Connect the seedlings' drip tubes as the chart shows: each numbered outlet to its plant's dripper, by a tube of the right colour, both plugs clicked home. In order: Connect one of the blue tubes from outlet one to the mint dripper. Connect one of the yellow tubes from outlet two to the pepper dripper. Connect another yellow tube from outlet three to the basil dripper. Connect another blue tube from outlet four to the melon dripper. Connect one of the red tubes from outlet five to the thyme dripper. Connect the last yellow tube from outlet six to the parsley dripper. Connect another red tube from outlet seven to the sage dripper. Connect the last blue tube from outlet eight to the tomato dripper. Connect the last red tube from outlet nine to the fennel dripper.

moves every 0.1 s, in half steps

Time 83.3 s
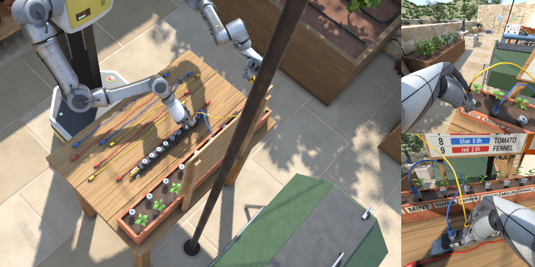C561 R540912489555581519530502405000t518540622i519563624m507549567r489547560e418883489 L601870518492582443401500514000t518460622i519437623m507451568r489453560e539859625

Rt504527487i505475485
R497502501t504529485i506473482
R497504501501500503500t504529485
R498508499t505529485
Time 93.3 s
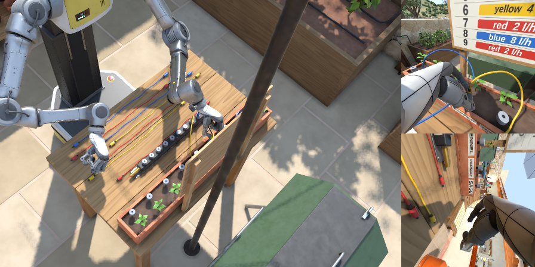C561 R436900416445557440574500432014t516529622i518572623m507547580r489543571e363845446 L561895458501582443400498496000t518459622i519436624m507451568r489453560e516867573

L501510503
L501506503t501487495i502514493e503496499
L500506504t501487495
L501506503t502484494i503516492
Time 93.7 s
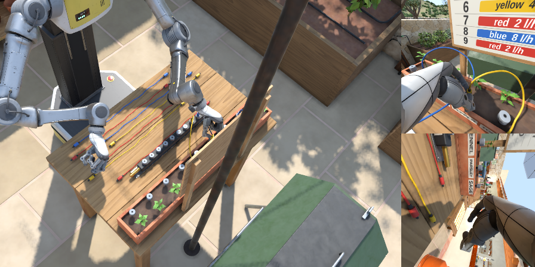C561 R436900416445557440574500432014t516529622i518572623m507547580r489543571e363845446 L561896458501582442400499496000t518460622i519436624m507451568r489453560e516868573

L499506502t502481492i503518490
Lt502478490i503521488
Lt503476489i501523486
Lt503474487i501525484
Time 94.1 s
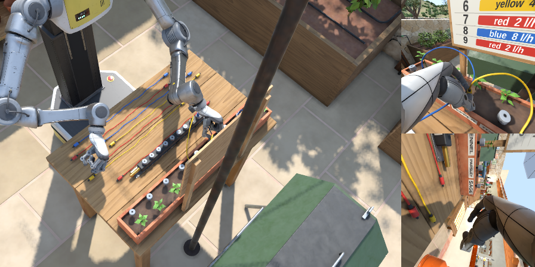C561 R436900416445557440574500432014t516529622i518572623m507547580r489543571e363845446 L561897458501582442400499496000t518460622i519437623m507451568r489453560e516868573

Lt503472486i505526483
Lt504472485
Lt503472485
Lt503472485
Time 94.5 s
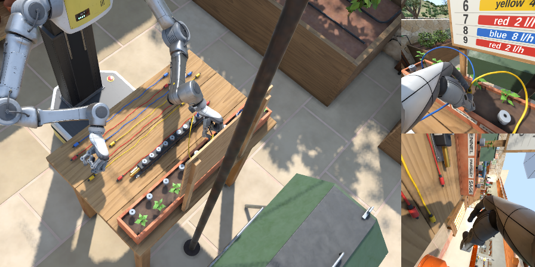C561 R436900416445557440574500432014t516529622i518572623m507547580r489543571e363845446 L561897458502582442400499496000t518460622i519437623m507451568r489453560e516868573

Lt503472485
Lt503472485
L498504504500500504500t503472485
L499508502501500507500t503472486
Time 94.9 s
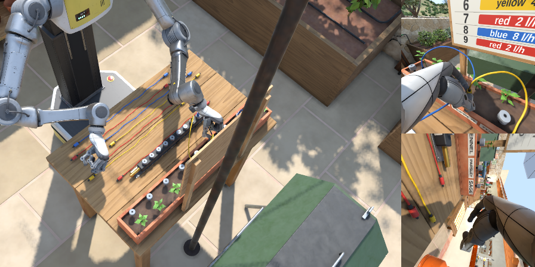C561 R436900416445557440574500432014t516529622i518572623m507547580r489543571e363845446 L561897458500582442400497496000t518460622i519437623m507451568r489453560e516868573

L499512502t503472486
L497516501501500503500t503472486
L497518501t503472486
L497520501t503472486
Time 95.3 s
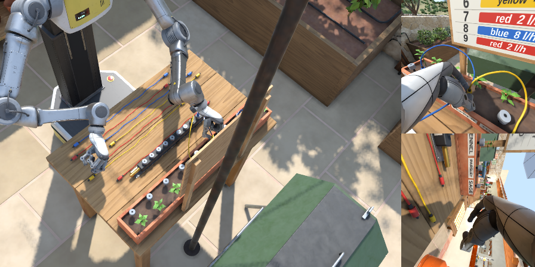C561 R436900416445557439574500432014t516529622i518572623m507547580r489543571e363845446 L561898458499582442400496496000t518460622i519437623m507451568r489453560e515867572

L497522501t503472486
L498520499t503472486
L497516501t503472486
Lt503472486
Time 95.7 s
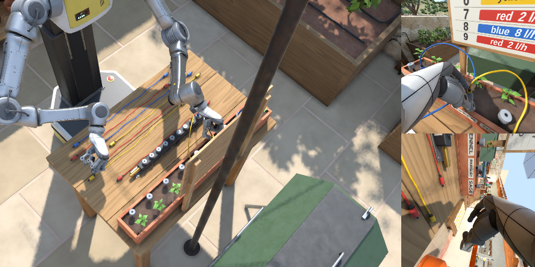C561 R436900416445557439574500432014t516529622i518572623m507547580r489543571e363845446 L561899458499582442400496496000t518460622i519437623m507451568r489453560e515868572

Lt503472486
Lt503472486
Lt503472486
Lt503472486
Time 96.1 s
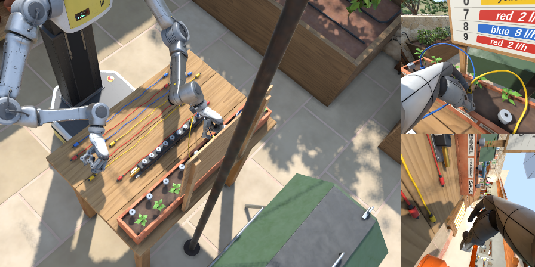C561 R436900416445557440574500432014t516529622i518572623m507547580r489543571e363845446 L561899458499582442400496496000t518460622i519437623m507451568r489453560e515868572

Lt503472486
L497508501t503472486
L497500503t503472486
L497494503t503472486
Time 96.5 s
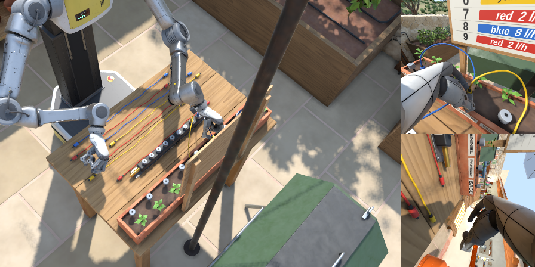C561 R436900416444557440574500432014t516529622i518572623m507547580r489543571e363845446 L561899458499582443400496496000t518460622i519437623m507451568r489453560e515868572

L497492503t503472486
L497496503t503472486
L497504503t503472485
L497506501t503472485
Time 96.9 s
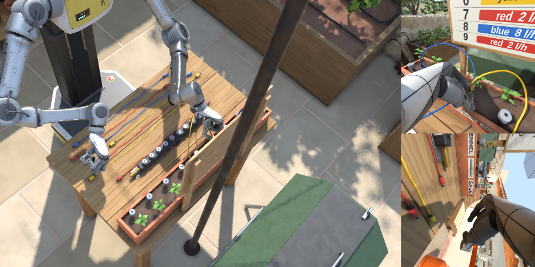C561 R436900416445557440574500432014t516529622i518572623m507547580r489543571e362845446 L561898458499582443400496496000t518460622i519437623m507451568r489453560e515868573

Lt503472485
Lt503472486
Lt503472486
Rt500501500 Lt503472486
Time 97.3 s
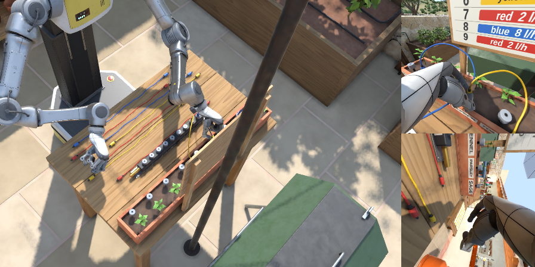C561 R436900416445557440574500432014t516529622i518572623m507547580r489543571e363845446 L561898458499582443400496496000t518460622i519437623m507451568r489453560e515868572

Lt502478490i504521488m500501502r500501502
Rt501507498i501494498m500500499r500500499 Lt500494496i501507495m500502507r500502505
Rt500502500i500498501m500501500r501500500 Lt499508500i499494500m500501507r500504508
Rt500504499i500497499 Lt498511501i498491501m500502509r500501507
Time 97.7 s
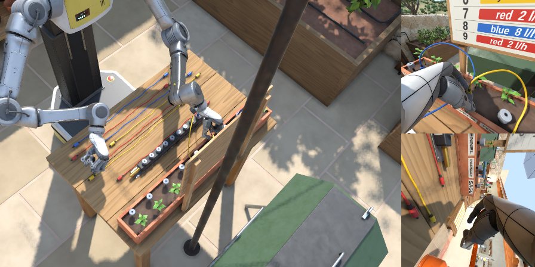C561 R436900416444557440574500432008t517533622i518569623m507547580r489543571e363845446 L561899458499582443400496496003t518463621i519434622m507453574r489456567e515868572

Rt499498501i499501501r500500501 Lt498512502i499491502m500500505r500501506
Lt499506501i499495501m500501504
Lt500501500i500499500m500499502
hold
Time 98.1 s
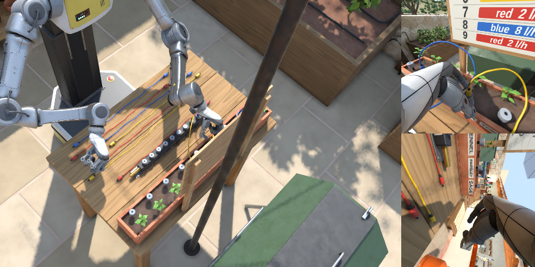C561 R436900416445557440574500432010t517532622i518570623m507547580r489543572e362845446 L561899458499582443400496496015t516471623i518427624m507453580r489456571e515868572

Li500501500
hold
hold
L500496504
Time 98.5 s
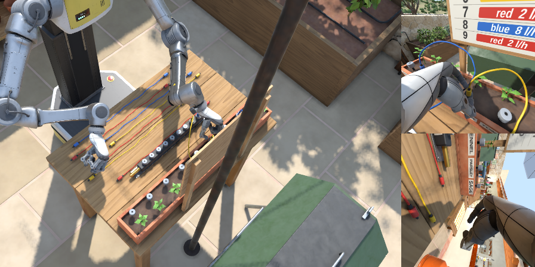C561 R436900416444557440574500432010t517532622i518570623m507547580r489543572e362845446 L561899458499582443400496496014t516471622i518428624m507453580r489456571e515868572

hold
hold
hold
L499496502
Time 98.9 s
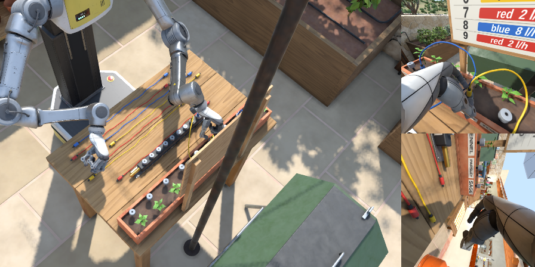C561 R436900416445557440574500432010t517532622i518570623m507547580r489543572e363845446 L561899458499582443400496496014t516471622i518428624m507453580r489456571e515868573

hold
L498496504
L499496506
L501492507
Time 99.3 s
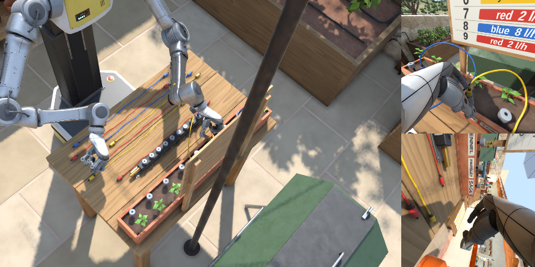C561 R436900416445557440574500432010t517532622i518570623m507547580r489543572e363845446 L561899459499582443400496496014t516471622i518428624m507453580r489456571e515868573

L500482515
L500468524e517496516
L501448538e524496526
L501430551e527496532
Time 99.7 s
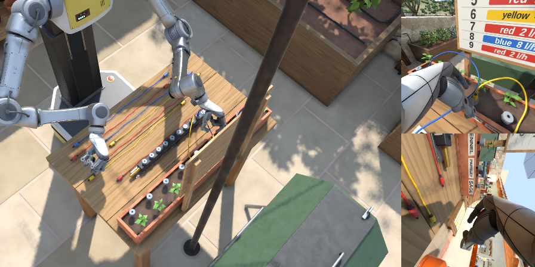C561 R436900416445557440574500432010t517532622i518570623m507547580r489543572e363845446 L561890464499582442400496496014t516471622i518428624m507453580r489456571e518868577

L497420560e530494535
L496416564503502499500e530490535
R499500502 L483424567510504498500e528488530
R499504502 L467438569518506495500e524488526
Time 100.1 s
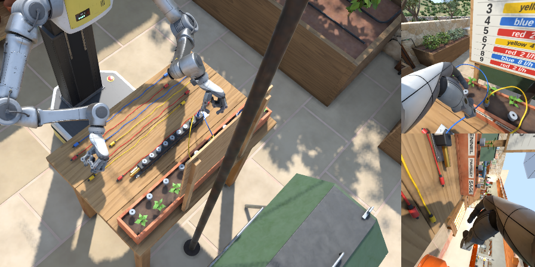C561 R436900416444557440574500432010t517532622i518570623m507547580r489543572e362845446 L558874478500584446400498497014t516471622i518428624m507453580r489456571e524867586

R499508502 L451454572526510492500e519490522
R501508503 L437468573531514490500e516490518
R500510504 L428474573533516489500e514490513
R500510504 L428476573536516488500e512488503
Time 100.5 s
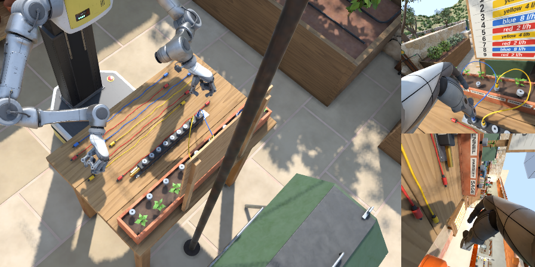C561 R436903416444557440574500432010t517532622i518570623m507547580r489543572e363846446 L545867495503594465400506507014t516471622i518428624m507453580r489456571e528866591

R499508502 L437482564533514489500e513482499
R499506502 L443486549528512491500e559424511
R501506503 L453494543528512491500e594360520
R501506503 L469512541533512490500e577362510
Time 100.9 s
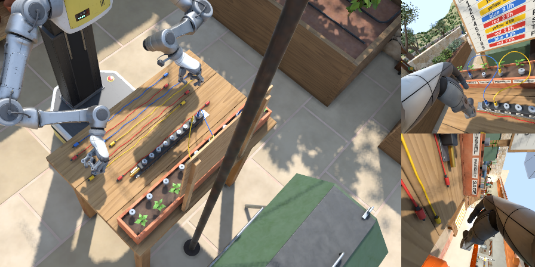C561 R436905416444557440574500432010t517532622i518570623m507547580r489543572e363847447 L533866506511598485403513518014t516471622i518428624m507453580r489456571e539850593

R501504503 L480526535536514492500e544392493
R499504502 L486538522536514492500e524420480
R497504501 L492546514535514489500e513432471
R497504501 L496550509533514489500e505442465
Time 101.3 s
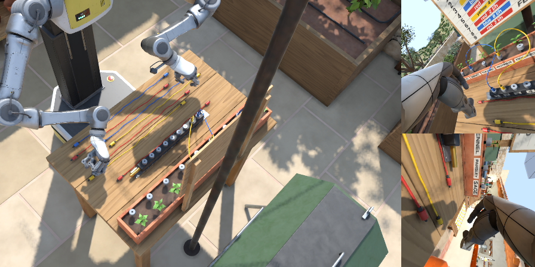C561 R436906416444557440574500432010t517532622i518570623m507547580r489543572e363848447 L531875511519598509406515532014t516471622i518428624m507453580r489456571e546831590

R499502502 L495550511533514489500e500442461
R500504504 L495550511533514489500e494444454
R498504504 L495550511533514489500e488450449
R499504502 L495550511533514489500e481454444
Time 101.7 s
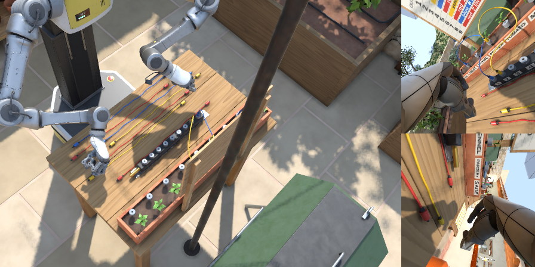C561 R436907416444557440574500432010t517532622i518570623m507547580r489543572e363848447 L531887513530590531412514545014t516471622i518428624m507453580r489456571e544820580

R499502502 L495550511532514488500e476458441
R500502504 L493552512532514488500e467468435
R500502504 L494552513532514488500e459474429
R499504502 L495552511532514488500e453482429
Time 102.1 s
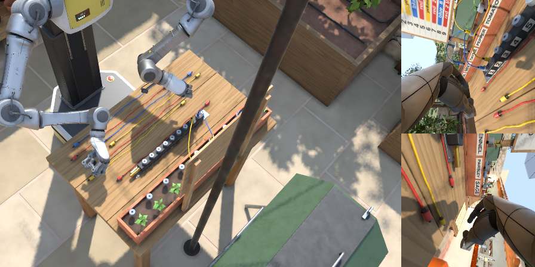C561 R436909416444557440574500432010t517532622i518570623m507547580r489543572e364849448 L530898516543577548419509557014t516471622i518428624m507453580r489456571e537812566

R499504502 L495550511532514488500e453500438
R501502503 L494548513531514490500
R501502503 L494546513528512491500
R501500503 L496534509520510494500
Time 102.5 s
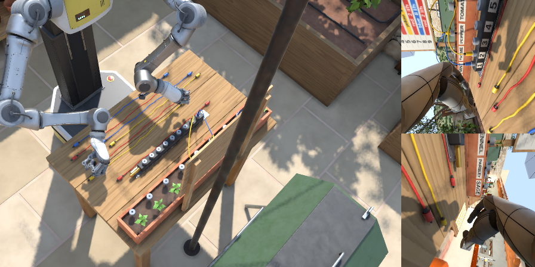C561 R436910416444557440574500432010t517532622i518570623m507547580r489543572e364850448 L530908519553560559425501566014t516471622i518428624m507453580r489456571e529816555

L497522507511506494500
L498510505505504498500
hold
hold
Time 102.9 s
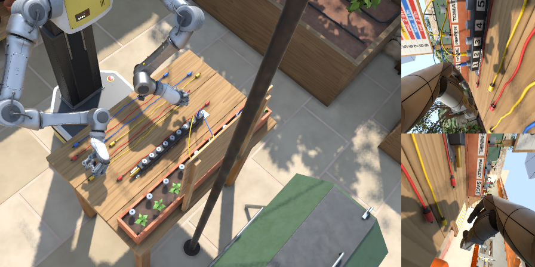C561 R436910416445557440574500432010t517532622i518570623m507547580r489543572e364850448 L530910519556557560427500568014t516471622i518428624m507453580r489456571e527818553

R501508503 L501508503t500498500i500502500
R499522502 L501522503t500496499i500504499
R499538502 L503538503t500498500i500502500
R499548502 L504550502498498499500e485538495
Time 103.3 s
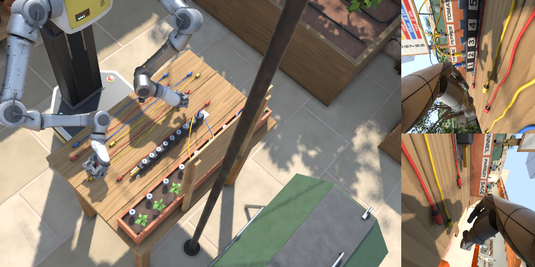C561 R436916416444557440574500432010t517532622i518570623m507547580r489543572e364852449 L530916519555557561426500568010t517468622i518431624m507453580r489456571e526822553

R501550503 L503552503e483538495
R501544503 L501546503
R498534504 L501534503
R500522504 L501524503
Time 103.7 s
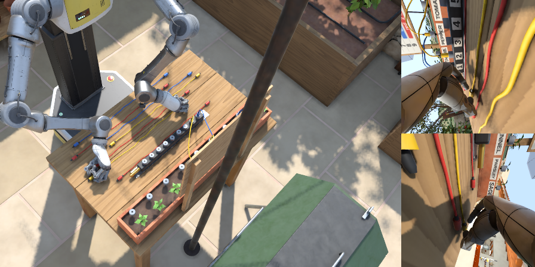C561 R436926416444557440574500432010t517532622i518570623m507547580r489543572e366857452 L531926519555557561426500567011t517468622i518430624m507453580r489456571e523830553

R499514502 L500514504
R499506502 L498506504
R501502503 L499502502
hold
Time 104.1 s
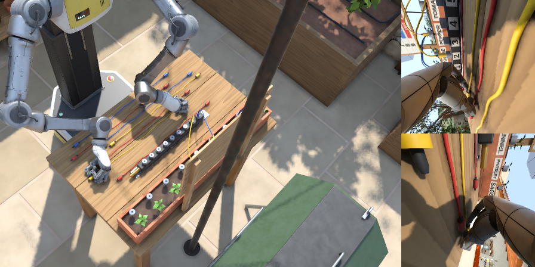C561 R436927416444557439574500432010t517532622i518570623m507547580r489543572e367859452 L531927519555557560426501567011t517468622i518430624m507453580r489456571e522832553

R501500503
hold
Rt500502500i500499501 Lt500498500i500502500
Rt501505500i501496501 Lt501495500i501505500
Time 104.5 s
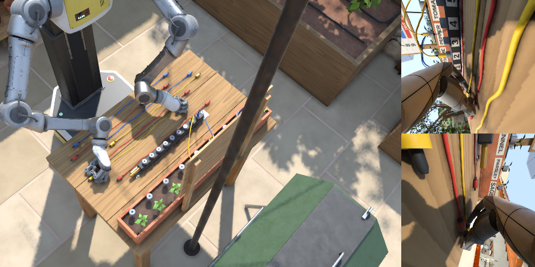C561 R436927416445557439574500432010t517532623i518569624m507547580r489543572e367859452 L531927519555557560426501567010t517468622i518431624m507453580r489456571e522832553

Ri501495500
Rt501505500i501494500 Lt501494500i501506500
Rt501505500i501494499 Lt501495500i501506499
Rt501505500i501494499 Lt501494500i501507499
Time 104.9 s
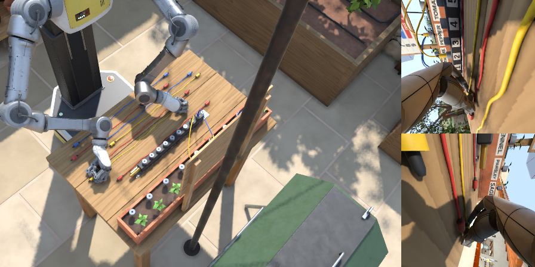C561 R436927416445557439574499432002t518538623i518566625m507547580r489543572e367859452 L531927519555557560426501567003t517462623i518434625m507453580r489456571e522832553

Rt501506500i501493499 Lt501494500i501507499
Rt500506498i501493497r500500499 Lt500498499i500502499
Rt501516493i503483491m500500497r500500497 Lt501487495i502513494m500500498r500500499
Rt503525487i506475484 Lt503477489i505523486m500500496r500500497
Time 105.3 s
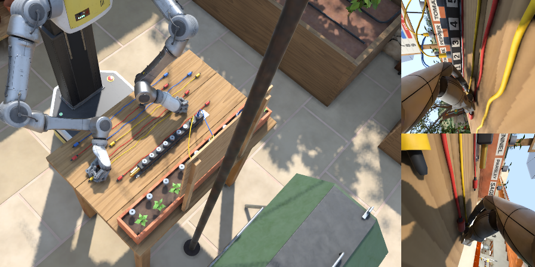C561 R436927416445557439574500432000t518540622i519563624m507547578r489543570e367859452 L531927519555557560426501567000t518460622i518436624m507453579r489456570e522832553

Rt503528485i506474482m500500496r500500497 Lt504470485i507529481
Rt504528485i506474483m500500497r500500497 Lt503471485i506528482m500500497r500500497
Rt504528486m500500497r500500497 Lt504471485m500500497r500500497
Rt503528486m500500497r500500497 Lt504471485m500500497r500500497
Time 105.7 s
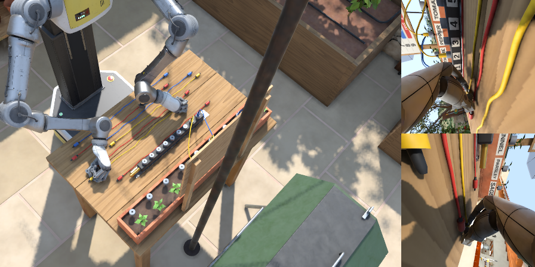C561 R436927416445557439574500432000t518540622i519563623m507548574r489543566e367859452 L531927519555557560426501567000t518460622i519437624m507453574r489456566e522832553

Rt504528486i506474484m500500497r500501497 Lt504471485m500500497r500500497
Rt504528486m500500497r500501497 Lt504471485m500500497r500499497
Rt504528486m500500497r500501497 Lt504471485m500500497r500499497
R501496503t504528485m500500497e506494496 L499496502t504471485m500500497r500499497
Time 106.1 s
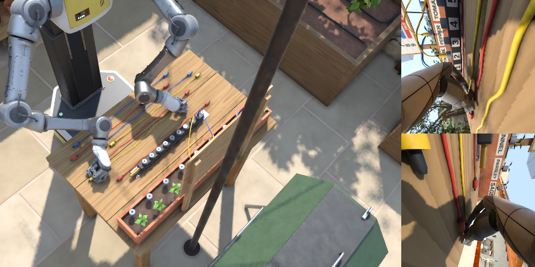C561 R436927416445557440574500432000t518540622i519563624m507548570r489545562e367859452 L531927519555557560426501567000t518460622i519437624m507453570r489455562e522832553

R500488504t504528485m500501497r500501498 L499490502t504471485m500499497r500499498
R500476504t503526487i505476485 L499478502t503473487i505526484
R502468505t502521490i504481489m500501498r500501498 L497470501t502478490i504521488m500499498r500499498
R502464505t502516493i503486493m500501498r500501498 L496466500t502484494i503516492m500499498
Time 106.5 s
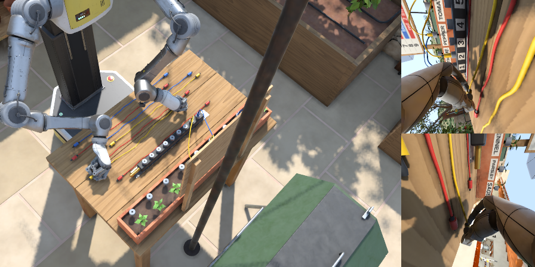C561 R436922417445557440574500433000t518540622i519563624m507549567r489546560e366856451 L530922519555558560426500567000t518460622i519437624m507452567r489454560e524829553

R502466505t501514494i502488494r500502499 L496466500t501486494i502514493r500499499
R502478505t501514494r500501500 L498478499t502486494
Rt502513495m500500501 Lt501486494m500500501
Rt501514494 Lt502485494
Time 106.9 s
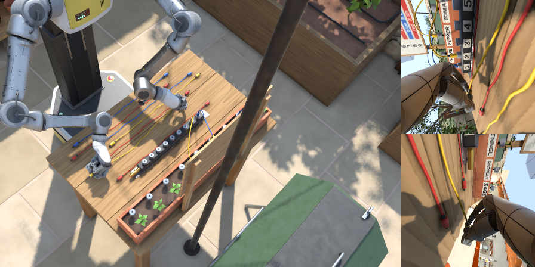C561 R437919417445557440574500432000t518540622i519564624m507549567r489547559e366855450 L530919518555558560426500567000t518460622i519437624m507451567r489453559e525826553

R499498502t501514494 Lt502485494
Rt501514494 L500498504t502485494
Rt501514494 Lt502485494e496494494
Rt501514494m500499500 Lt502485494
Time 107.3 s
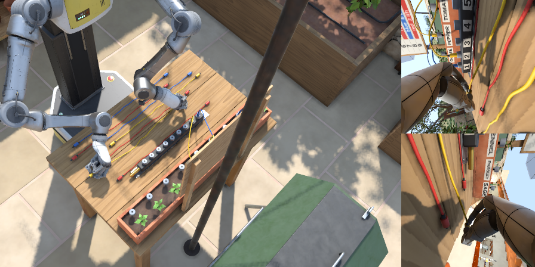C561 R436919417445557440574500432000t518540622i519564624m507549567r489547559e366855450 L530919519555557560426500567000t518460623i519437624m507451567r489453559e524825552

Rt501514494 Lt502485494
R503492503501502498500t501514494 L503494503497498501500t502485494r500500501
R510484507503502493500t501514494 L508486506492496503500t502485494
R520472513508504486500t501514494 L517472510484494506500t502485494
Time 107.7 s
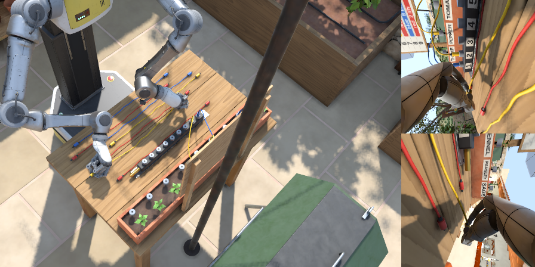C561 R438917418446561442573499431000t518540622i519564624m507548567r489547559e366854450 L531917519553561559425502566000t518460623i519437624m507451567r489453560e526824553

R529456519513506480500t501514494e504484491 L528456517476492509500t502485494
R536446522516508474500t501514494e504482491 L536446522471488511500t501484493i503516492
R541442525517510471500t501514494e505486493 L538444523468486512500t501484493
R541440525519510471500t501514494 L539442521467486511500t502481492i504518490
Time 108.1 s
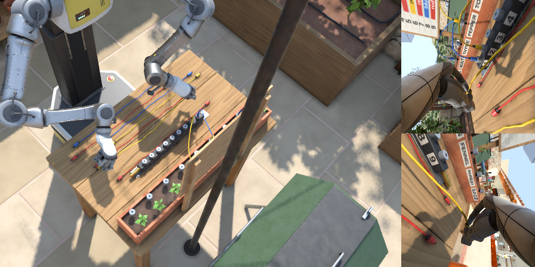C561 R447906423456577454567494426000t518540622i519564624m507548567r489547559e366851449 L538906522543577548419509558000t518460623i519437624m507451567r489453560e537813565

R542440523519508471500t501514494 L540442524468486512500t502482492i504517491
R542440523517508471500t501514494 L540442524468486512500t502481492i504518490
R540442524517510471500t501514494 L540442524466486513500t502479490i502521488
R540442524518510469500t501514494 L540442524466486513500t502480491i497520488e534456587
